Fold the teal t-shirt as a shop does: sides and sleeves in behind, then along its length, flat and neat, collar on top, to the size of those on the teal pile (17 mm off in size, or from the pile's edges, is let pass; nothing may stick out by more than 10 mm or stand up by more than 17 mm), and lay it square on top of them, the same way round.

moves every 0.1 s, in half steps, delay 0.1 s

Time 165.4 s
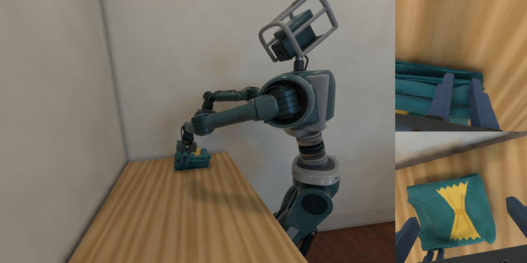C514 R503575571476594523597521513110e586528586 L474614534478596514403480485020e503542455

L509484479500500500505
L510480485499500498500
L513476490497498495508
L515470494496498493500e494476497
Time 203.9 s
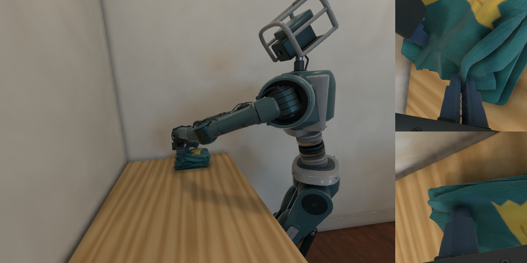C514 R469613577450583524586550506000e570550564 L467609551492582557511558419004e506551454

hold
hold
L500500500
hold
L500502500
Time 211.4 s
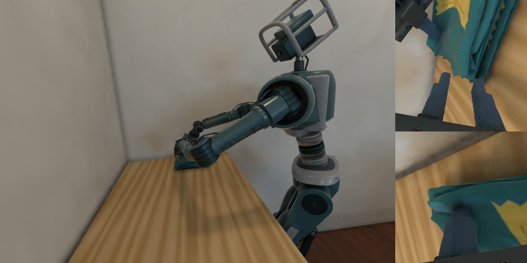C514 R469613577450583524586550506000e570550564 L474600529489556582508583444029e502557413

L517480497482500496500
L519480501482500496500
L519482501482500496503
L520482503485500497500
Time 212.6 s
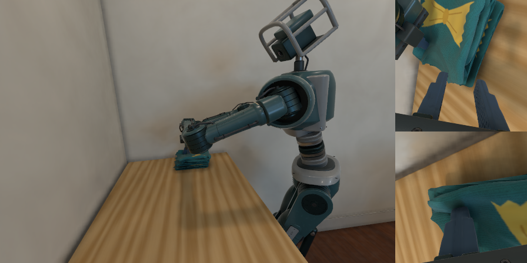C514 R469613577450583524586550506000e570550564 L483592528491577563511564424035e498548419

R506490499501500497510
R508480498501500497507
R510472497499500498509
R512470498499500498500
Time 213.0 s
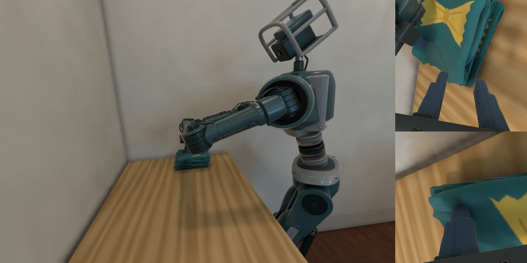C514 R471610576451584524587549506000e571549566 L483592528491577564511564424035e498548419

R514470497500500496519
R516468496501500493500
R520466496501498493523
R525468495500498491500
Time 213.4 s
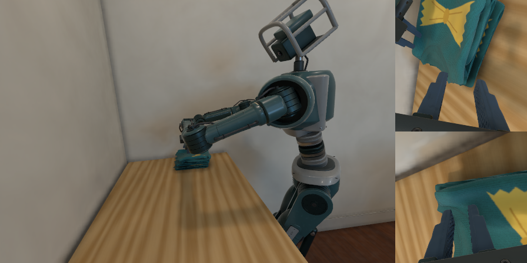C514 R474603575454585524589546506023e573546570 L482592528491577564511564424035e498548419

R528468496500498488523
R528468493502498487500
R531468494502498487521
R532468496500498488500
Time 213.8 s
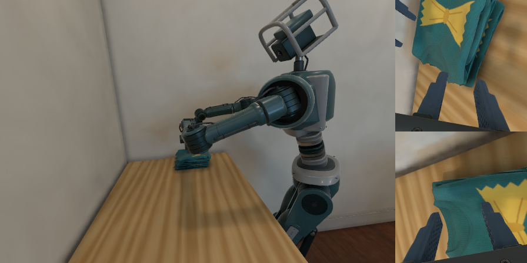C514 R480596574461589524592539508055e575542574 L482592528491577564511564424035e498548419

R532468496500498488517
R531470494500498488500
R528470493500498491515
R529472495500498491500
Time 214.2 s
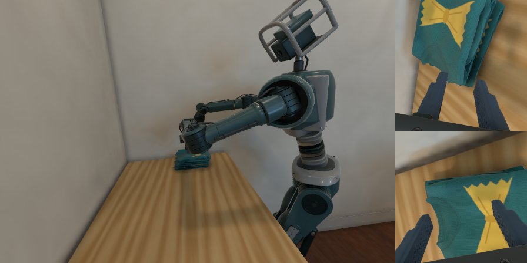C514 R487589573468592524595531510080e577538577 L482592528491577564511564424035e498548419

R528472496500500491512
R528474496500500491500
R526476497500498491509e509478511
R523478496501498493500
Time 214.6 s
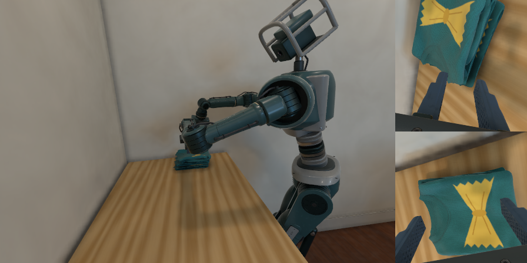C514 R493584572473594523596525510100e580535580 L482592528491577564511564424035e498548419

R521480497502500495505
R520484496502500495500
R517486497500500496500
R511492499
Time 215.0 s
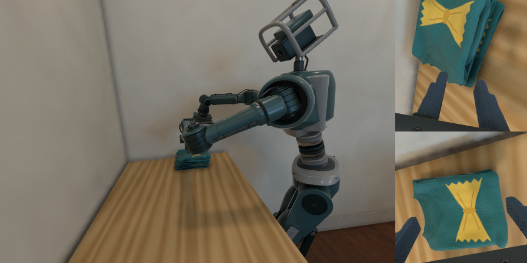C514 R497579571477594524597521511110e581531582 L483592528491577564511564424035e498548419

hold
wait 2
R498502501 L496504500503500501500
R497504502500500500495 L493508499507500501500
R492506502501500502500 L489512497508500502500
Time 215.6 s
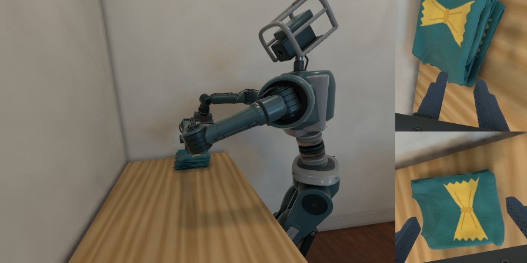C514 R498579571477595523597520511110e582531583 L482592529491576564511565425035e498548419

R490508503502500503490 L487514498510500501497
R489510504500500504500 L488516500510500501500
R484512504500500504492 L487516501510500501500
R481514506501502506500 L487516501513500502500
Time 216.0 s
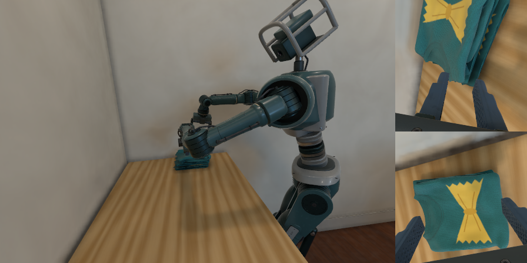C514 R496580572476594524597522511099e581532582 L480595528490571569510570429032e499551417

R481516506502502508491 L487516501514500501500
R479518507502502508500 L487518501514500501500
R477518508502502508489 L485516502513500502497
R475520509502502508500 L487518501514502504500
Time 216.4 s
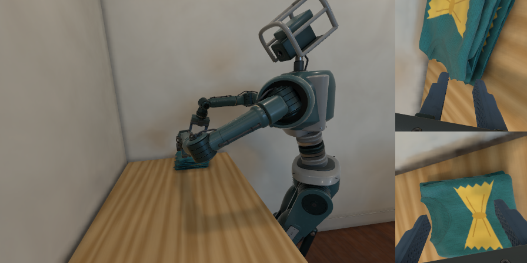C514 R492584573471592525596527510082e580534581 L477598529490564576509577437032e501554414

R473520508501502511487 L488518502515502503500
R473522508501502511500 L489520504514500501500
R473522508501502511486 L489520504516500500500
R471522509503502510500 L488520507517500502500
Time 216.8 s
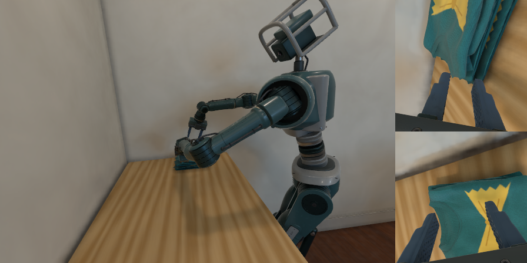C514 R486588575465590527594533509060e578537579 L474602529489555583508583445029e503558414

R471522509503502510487 L486520508518500504496
R471522509501502511500 L488520511518500504500
R472522511501502511488 L488522516517500502500
R471520509501502511500 L489520517515500503500
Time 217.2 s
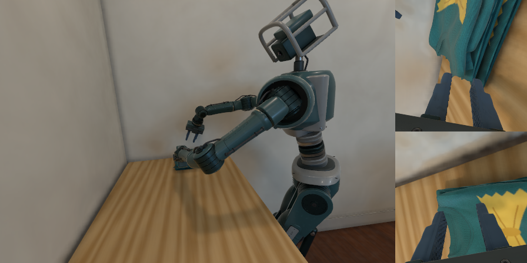C514 R480593577460587529591540508039e576540576 L471606531488543589506590457025e507565415

R473522508503502510489 L491518516514500504500
R474520507503502510500 L494514517511500503500
R477518508500502509491 L495510516507500501500
R477518508500502509500 L496508518504500500500
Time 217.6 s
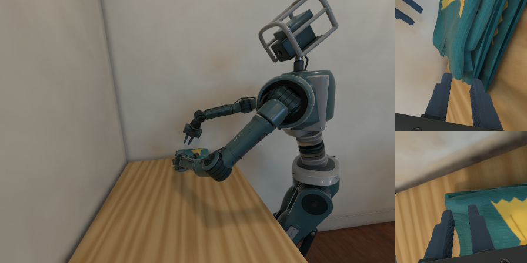C514 R474598579454583531588546507019e574543572 L468610535487534593505594466025e514575421

R479516507502502508496 L497508520503500501500
R482514505501502506500 L498504522503500501500
R485512506501502506495 L499502519
R487510505 L498502517
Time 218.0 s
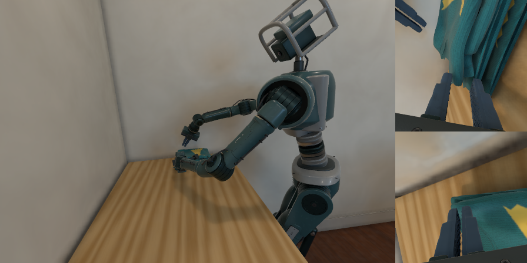C514 R470601581450580533586551506005e571545568 L468611539487531594505595469025e516577427

R488508502502500503500 L498502517
R492506502 L499500514
R497506502501500502500 L500500512
R498502501 L499500507
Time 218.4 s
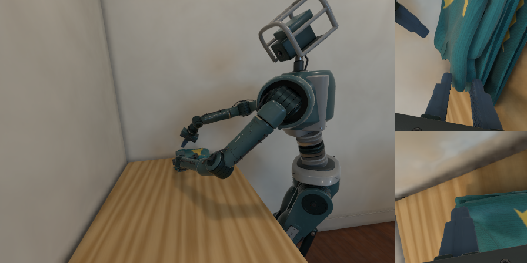C514 R467603582448578534584553506000e570546566 L467611542487531594504595469025e516577431

L499500503
hold
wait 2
R499502503 L500500500500500500487
R499502503501502502500 L500498500500500500475
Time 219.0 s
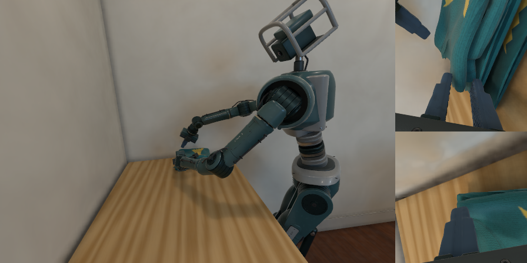C514 R467604582447578534584554507000e570546566 L467611543487531594504595469025e516577432

R499504503503504501500
R501504506505504502500 L500498500
R501504506505504502500 L500498500
R501506506505504502500
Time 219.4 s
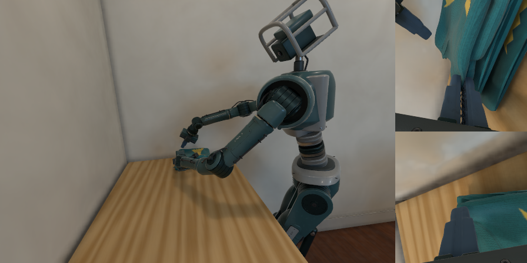C514 R467604583447577537584554506000e569547565 L467611543487531594505595469003e516577431

R500504504
R500504504503502501500
L500498500
R500504500 L500496500
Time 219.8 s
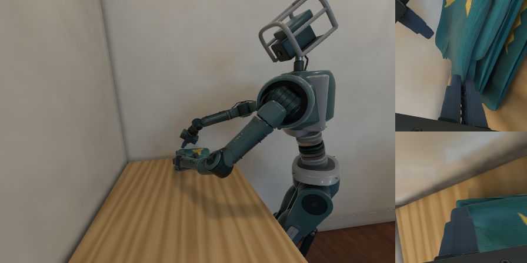C514 R467605584448575540583555506000e569547564 L467611543487531594504595469003e516577431

R500506500 L498494501
R500506500 L498492501
R500506500 L501492502
R500506500 L501492502
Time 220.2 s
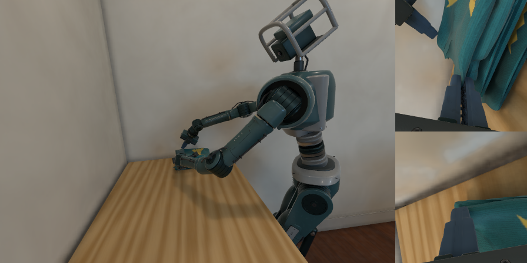C514 R467606584448575540583555506000e569548564 L467610544487531594504595469003e515576431

R500506500 L501490502
R500506500 L499490503
R499504503 L499490503
R499504507 L499490503
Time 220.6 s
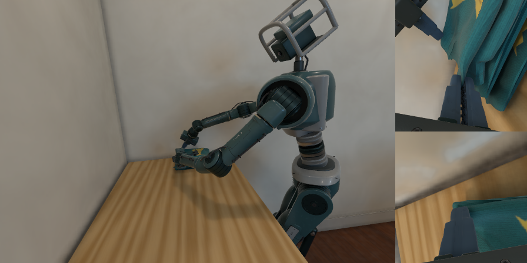C514 R467608584448575540583555506000e569548563 L467608544487531594504595469003e514575430

R499504507 L500488504
R501504506 L498490505
R501502506 L498494505e492490502
R499500507 L500496504
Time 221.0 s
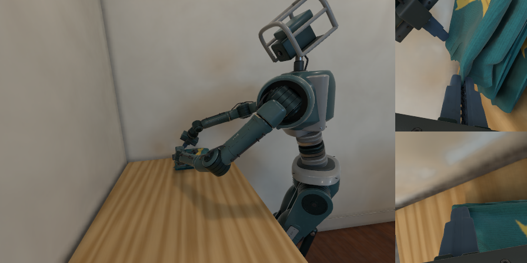C514 R467608585448575540583555506000e569548563 L467605545487531594504595469003e513574431

R499500507 L500496504
R498500505 L499498507
R500500504 L500500509
R500500504 L501500506
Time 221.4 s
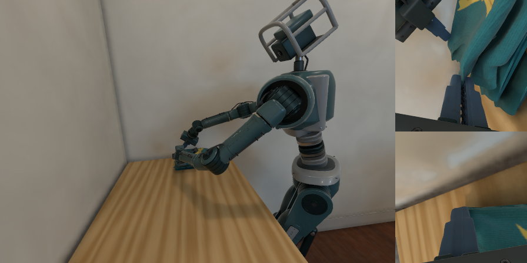C514 R467608587448575540583555506000e569548563 L467605546487531594504595469003e512573431

hold
L501500502
hold
hold
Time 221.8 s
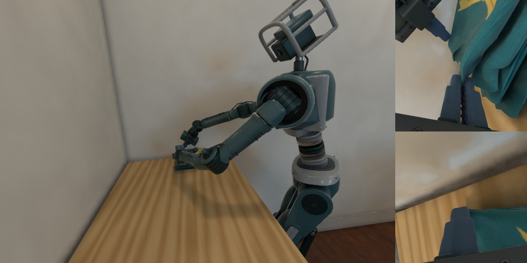C514 R467608587448575540583555506000e569548563 L467605547487531594505595469003e512573432

hold
hold
L500498500
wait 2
L502500499
hold
